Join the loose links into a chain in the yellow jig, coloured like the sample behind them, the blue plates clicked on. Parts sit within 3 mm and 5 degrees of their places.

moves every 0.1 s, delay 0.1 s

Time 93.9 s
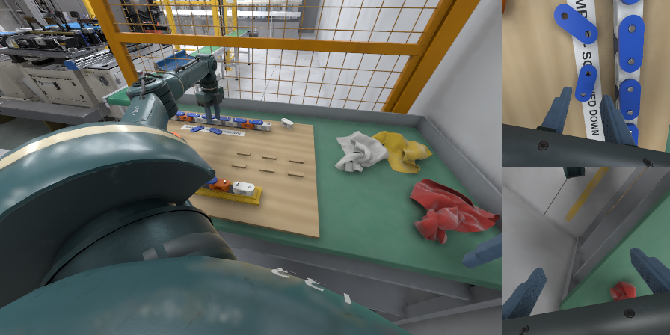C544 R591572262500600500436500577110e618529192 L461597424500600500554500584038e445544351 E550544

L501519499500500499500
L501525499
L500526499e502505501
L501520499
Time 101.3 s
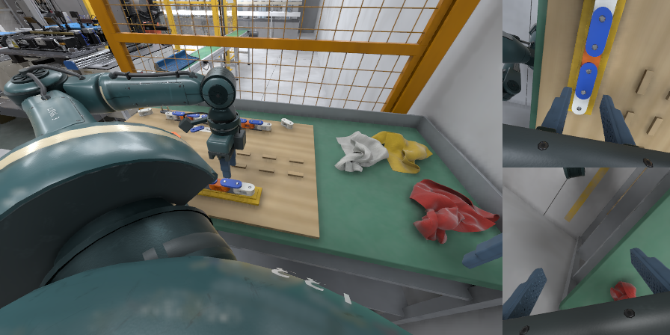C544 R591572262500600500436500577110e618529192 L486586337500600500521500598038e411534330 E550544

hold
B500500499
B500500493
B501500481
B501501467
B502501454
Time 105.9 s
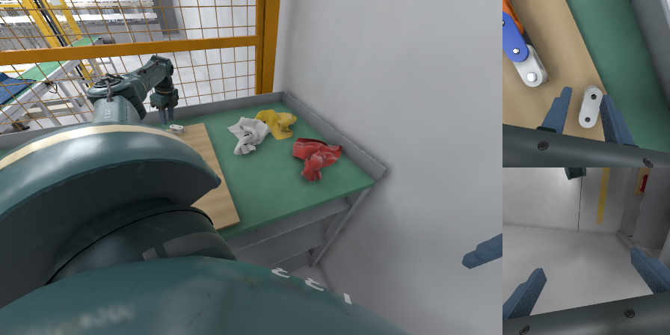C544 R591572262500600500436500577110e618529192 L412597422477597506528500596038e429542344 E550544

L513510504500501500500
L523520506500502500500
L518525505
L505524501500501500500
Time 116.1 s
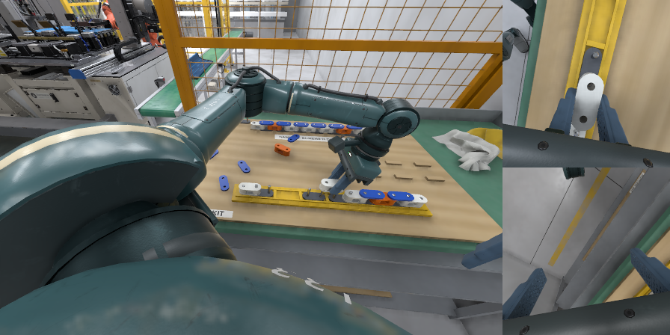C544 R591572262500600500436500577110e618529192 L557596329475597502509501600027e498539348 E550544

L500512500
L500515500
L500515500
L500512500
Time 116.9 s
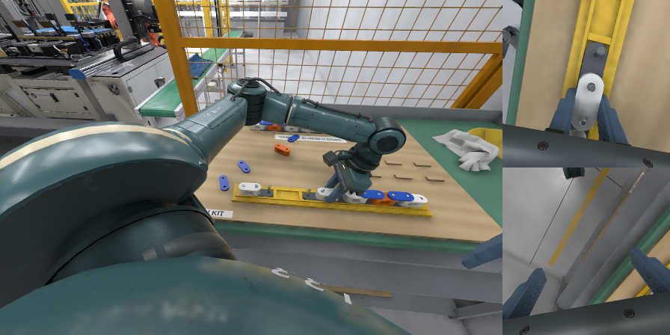C544 R591572262500600500436500577110e618529192 L557605330475597502509500600027e498544348 E550544

hold
L500502500500500499511
hold
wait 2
L500496500
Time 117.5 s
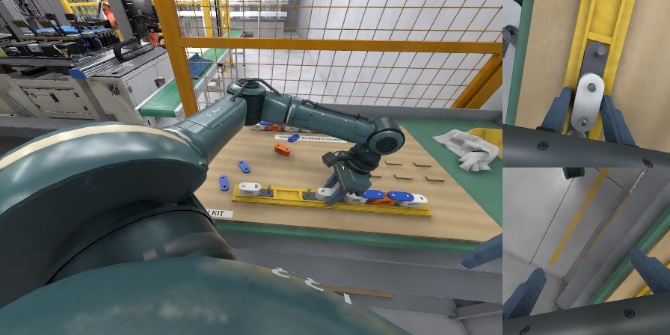C544 R591572262500600500436500577110e618529192 L557605329476597502509500600038e498544348 E550544

L500490500
L500481500
L500473500
L487473503499505500500e487485506
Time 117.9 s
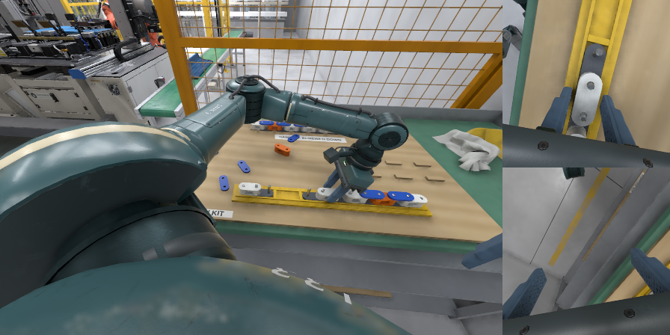C544 R591572262500600500436500577110e618529192 L557601329476597502509500600038e497542348 E550544

L465481507496513498500e463488512
L450490511495519496500
L445497512494522496500
L446500511495525496500
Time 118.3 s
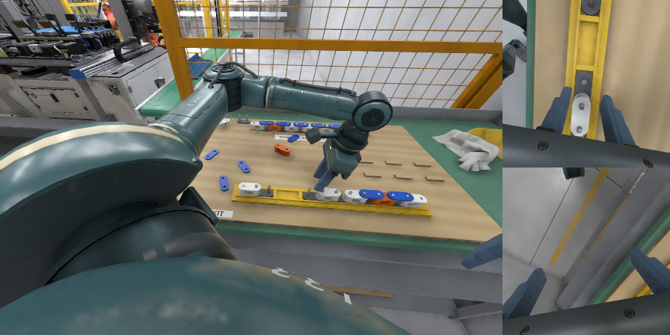C544 R591572262500600500436500577110e618529192 L544592332480598502526504596038e483538353 E550544

L447501511495526496500
L446501511495526496500
L446501511496526496500
L447501511497526495500
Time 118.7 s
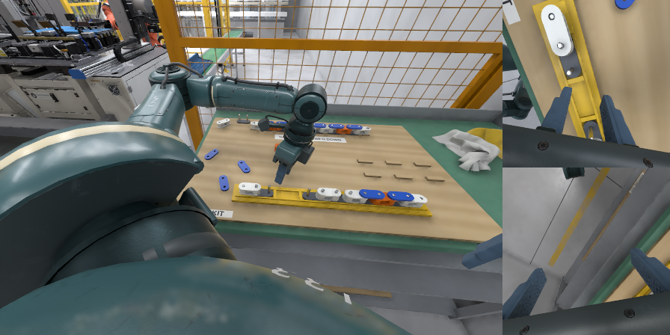C544 R591572262500600500436500577110e618529192 L520592338487599501561507579038e453539353 E550544

L448501511497526495500
L448501511498525496500
L449502511498523496500
L455504510499520497500
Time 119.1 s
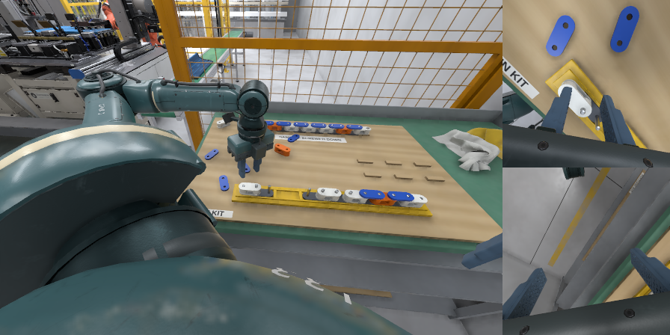C544 R591572262500600500436500577110e618529192 L497593343495600500587504550038e424539341 E550544

L463507508500516497500e465501467
L474509506500511498500e478502476
L486510503500506499500e488501487
L495508501500503500500e496500496
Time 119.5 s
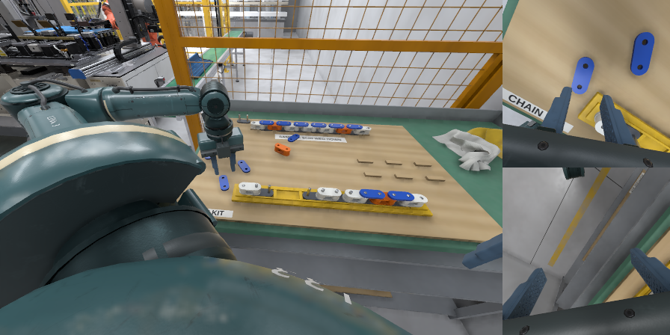C544 R591572262500600500436500577110e618529192 L480596346500600500596500527038e408539326 E550544

hold
L500500501
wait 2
L500500500
L500502500
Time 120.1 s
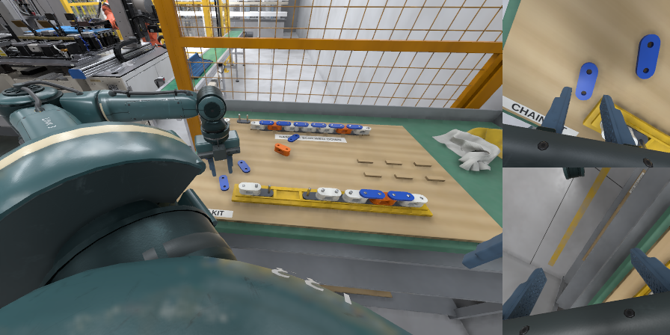C544 R591572262500600500436500577110e618529192 L479598347500600500597500525038e407539325 E550544

L500509500
L499517500
L499523500
L500525500
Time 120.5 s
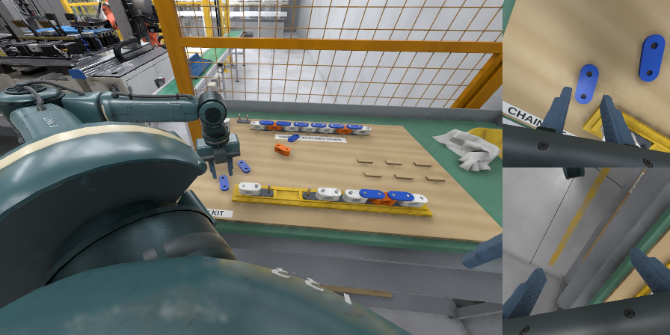C544 R591572262500600500436500577110e618529192 L479602347500600500597500525038e407538325 E550544

L500520500
L500512500
L500505500
hold
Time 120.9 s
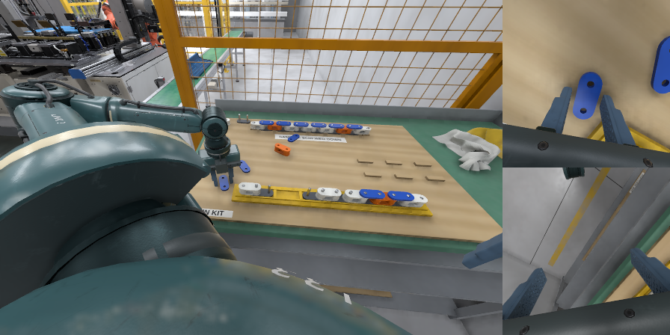C544 R591572262500600500436500577110e618529192 L479610347500600500597500525038e408538326 E550544

hold
L500501500500500499462
hold
hold
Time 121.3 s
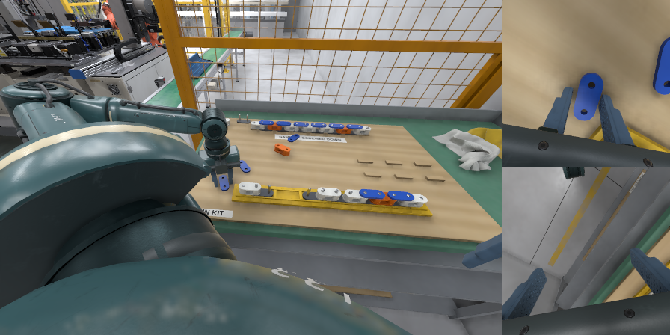C544 R591572262500600500436500577110e618529192 L478610347501600500597499525030e408538326 E550544

L501501500
hold
hold
L501497500
L501490500
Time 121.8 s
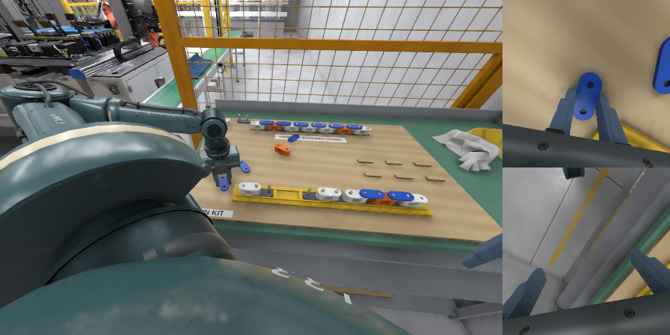C544 R591572262500600500436500577110e618529192 L478610347501600500597499525027e408538326 E550544

L505477499500497500500
L512463498500490501500
L526463495500485501500
L543475492500482500500
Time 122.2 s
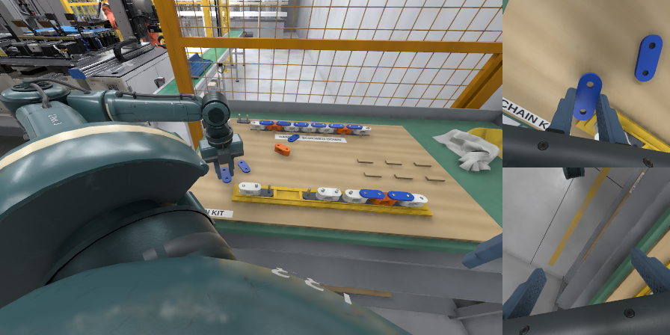C544 R591572262500600500436500577110e618529192 L482598346501600500594499534027e409538327 E550544

L554487490500479500500
L558495489499477500500
Re500501500 L557499488500477500500e557499535
L557500488500476499500
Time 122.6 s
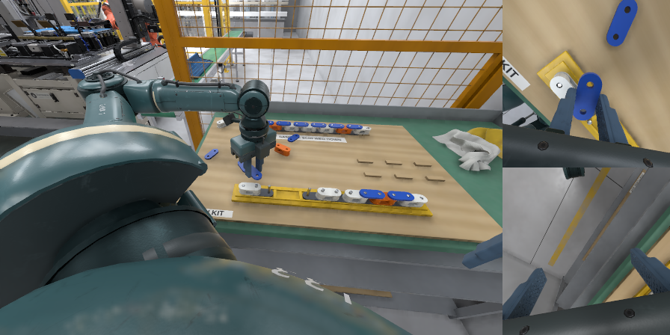C544 R591572262500600500436500577110e618529192 L506593341500600500578500562027e428539343 E550544

L557499489500476499500
L557500488500476500500
L558499488500476500500
L557499488500477499500e559498504
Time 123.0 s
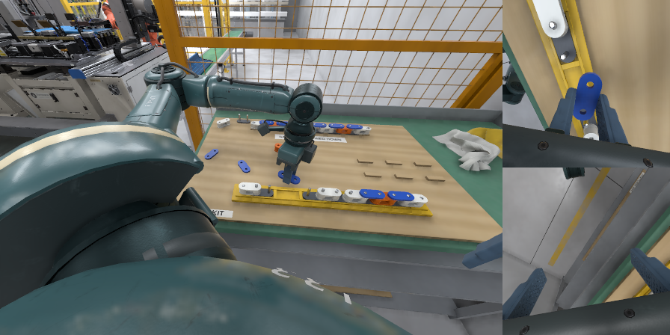C544 R591572262500600500436500577110e618529192 L531593336499600500551500586027e455538353 E550544

L556500489500478499500e558498499
L556500489500479499500e555499495
L550502490500483499500e547499492
L540504493500487499500
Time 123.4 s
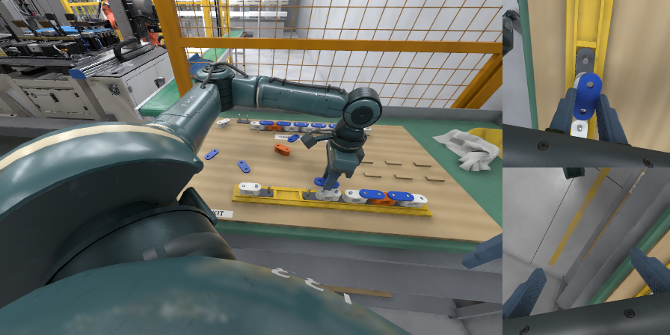C544 R591572262500600500436500577110e618529192 L556593330500600500521501598027e481538353 E550544

L528506496501491499500
L515508498501495499500
L505508499
L501504500
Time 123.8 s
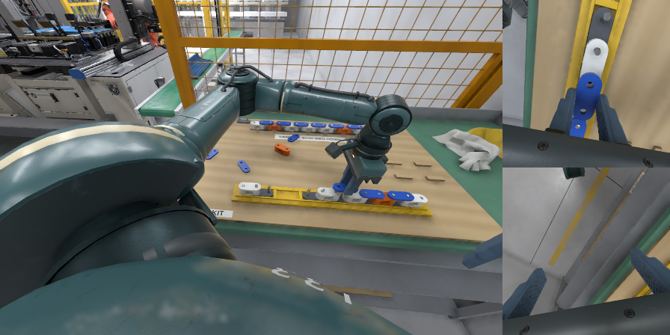C544 R591572262500600500436500577110e618529192 L566595328500600500509500600027e494539350 E550544

hold
hold
L500500501
L500501501501499501500
L500505500
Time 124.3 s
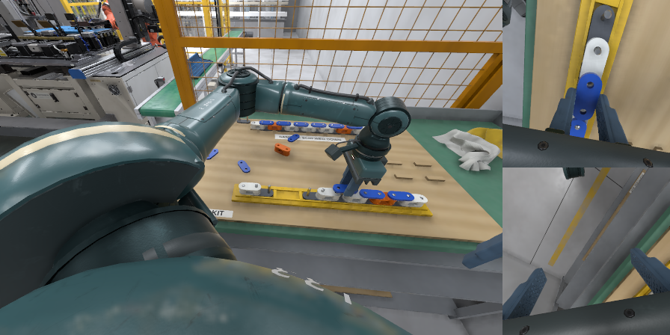C544 R591572262500600500436500577110e618529192 L566596329500600500509500600027e494539350 E550544

L500508500500500500500
L500510500
L500511500
L500510500
